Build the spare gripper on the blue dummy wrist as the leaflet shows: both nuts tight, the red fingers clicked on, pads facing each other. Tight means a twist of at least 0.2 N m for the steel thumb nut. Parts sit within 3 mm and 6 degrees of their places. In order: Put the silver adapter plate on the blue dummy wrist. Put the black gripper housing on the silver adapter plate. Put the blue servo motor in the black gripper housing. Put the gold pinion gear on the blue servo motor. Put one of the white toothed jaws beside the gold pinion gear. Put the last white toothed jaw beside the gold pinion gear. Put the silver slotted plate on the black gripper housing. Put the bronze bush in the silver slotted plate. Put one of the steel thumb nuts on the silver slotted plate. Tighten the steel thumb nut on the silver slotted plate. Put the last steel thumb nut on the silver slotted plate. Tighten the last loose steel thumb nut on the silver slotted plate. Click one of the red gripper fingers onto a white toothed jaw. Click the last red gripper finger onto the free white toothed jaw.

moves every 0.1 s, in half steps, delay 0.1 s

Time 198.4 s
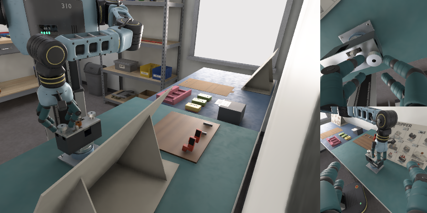C525 R373526377585547522522506403112t519434631i519566631m481566631r481434631e294540422 L430578387489598517424503436030t519523631i519477631m481477631r481522631e475521444

L495500485500356500500
L498500483498358501500
L501498484498358501500
L506498486499358503500
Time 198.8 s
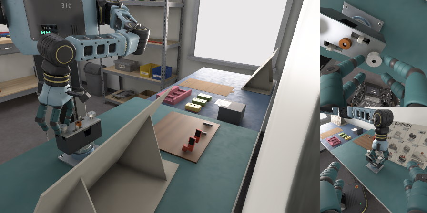C525 R373526377585547522522506403112t519434631i519566631m481566631r481434631e294540422 L429578383481598502499502400030t519523631i519477631m481477631r481523631e480524448

L510498488501356502500
L514498488501356502500
L516498492500360500500
L515500495500376500500
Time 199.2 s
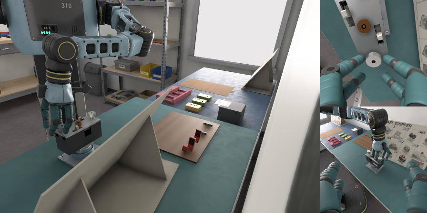C525 R373526377585547522522506403112t519434631i519566631m481566631r481434631e294540422 L430578380485598487575502434030t519523631i519477631m481477631r481523631e483526450

L512500501500400500500e491514500
L508500503498436501500
hold
hold
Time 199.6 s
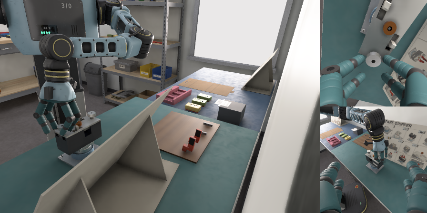C525 R373526377585547522522506403112t519434631i519566631m481566631r481434631e294540422 L433578379496598480600502491030t519523631i519477631m481477631r481523631e482528451

L502498504500498500500
hold
L499498503
L499498503500494500500t500495500i500506500m500505500r500495500
L501498502500484500500
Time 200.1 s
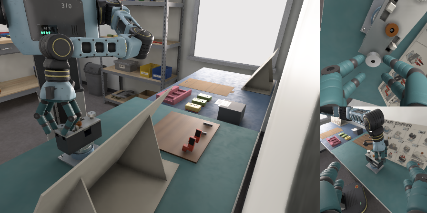C525 R373526377585547522522506403112t519434631i519566631m481566631r481434631e294540422 L433578379497598480600502496030t519523631i519477631m481477631r481523631e482528451

L504498503500480500500t500495500i500506500m500505500r500495500
Lt500499500i500506500m500505500r500495500
L502498504500496500500t500498500i500503499m500502500r500498500
Lt500495498i500508497m500506498r500494498
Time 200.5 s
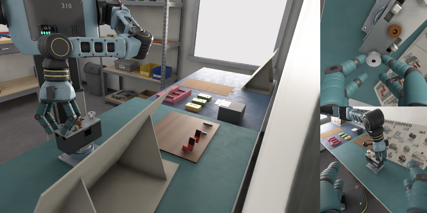C525 R373526377585547522522506403112t519434631i519566631m481566631r481434631e294540422 L433578379499598480600502505022t518519631i519481632m481482631r481517631e482529450

L499500503500518500500t500491497i500513495m500509496r500491496
L495500503500544500500t500490496i500514494m500511495r500489495
L490498503500580500500t500490497i500515495m500509497
L486498507500612500500r500495498
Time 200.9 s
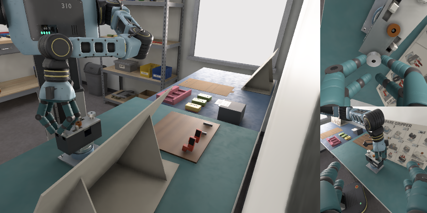C525 R373526377585547522522506403112t519434631i519566631m481566631r481434631e294540422 L433578379497598480600502495019t519518631i519482631m481490628r481509628e482528451

L485498510500632500500m500502499
L485498514498642501500t500491497m500502499
L486498518498644501500
L490498521498646501500
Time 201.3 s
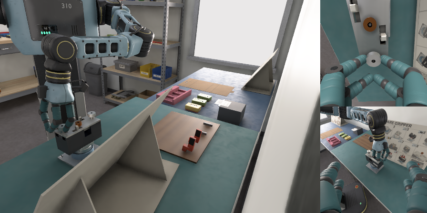C525 R373526377585547522522506403112t519434631i519566631m481566631r481434631e294540422 L430578380485598488572502430019t519518631i519482632m481493627r481507627e483526450

L495498521500646500500
L500498522500646500500
L504498522500644500500
L508498521500644500500
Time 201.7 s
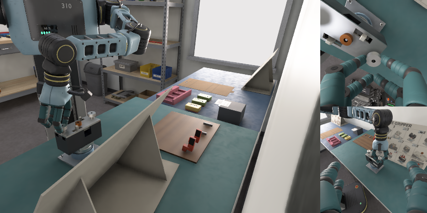C525 R373526377585547522522506403112t519434631i519566631m481566631r481434631e294540422 L429578384480598504493503400019t519518631i519482632m481493627r481507627e479523447

L512498519500646500500
L515498517500646500500
L518498514500646500500
L519498511500646500500
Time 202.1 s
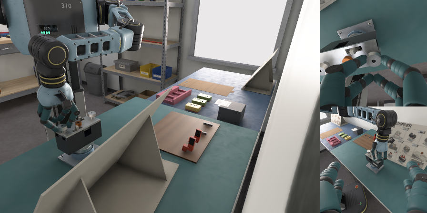C525 R373526377585547522522506403112t519434631i519566631m481566631r481434631e294540422 L430578387490598518419503441019t519518631i519482632m481493627r481507627e474520444

L521498505500644500500
L521498503500644500500
L521498497500646500500
L519498493500646500500
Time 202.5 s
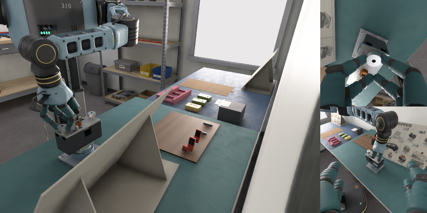C525 R373526377585547522522506403112t519434631i519566631m481566631r481434631e294540422 L434578388507598519403503524019t519518631i519482632m481493627r481507627e471517442

L515498490500646500500e510486502
L512498488500644500500e516492505
L508498485500644500500
L504498485500644500500
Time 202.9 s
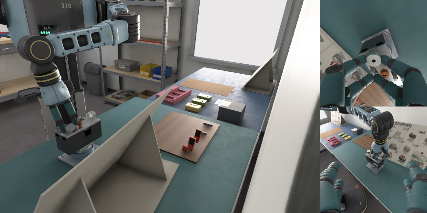C525 R373526377585547522522506403112t519434631i519566631m481566631r481434631e294540422 L437578385519598506456503590019t519518631i519482632m481493627r481507627e473514442

L500498487502634499500
L496500488502616499500
L496498493500584500500
L497498499500548500500
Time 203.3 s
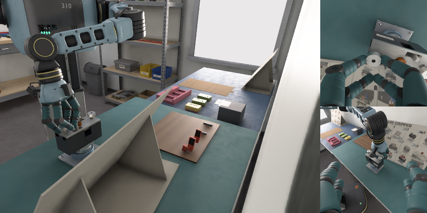C525 R373526377585547522522506403112t519434631i519566631m481566631r481434631e294540422 L437578382518598491535502594019t519518631i519482632m481493627r481507627e477512444

hold
hold
hold
hold
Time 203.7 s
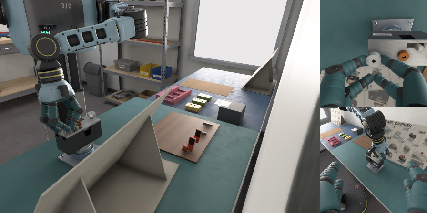C525 R373526377585547522522506403112t519434631i519566631m481566631r481434631e294540422 L437578381516598487553502584019t519518631i519482632m481493627r481507627e479511444

hold
Lt500494498i500512495r500498499
L500498504500498500500t500498500i500504499m500501500r500499500
L500498504500496500500t500501500i500499500m500499500r500501500
L502498504500492500500t500503500i500497500m500497500r500503500
L503500505500472500500t500505500i500495500m500495500r500505500
